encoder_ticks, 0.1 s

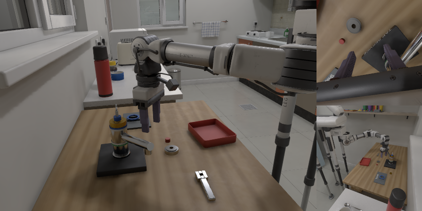R joints -31 100 85 94 79 94 -12, 750 -153 110, 0 0 -100, 79 62 0, 63. Torso joints 615. Base. Camera 1010 450 413, -40 -85 -35, -89 44 -5
1692,3191,3020,3119,2948,3114,1912,63,615,0,0,2048

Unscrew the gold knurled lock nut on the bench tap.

1742,3210,3003,3011,2938,3152,2071,63,615,0,0,2048
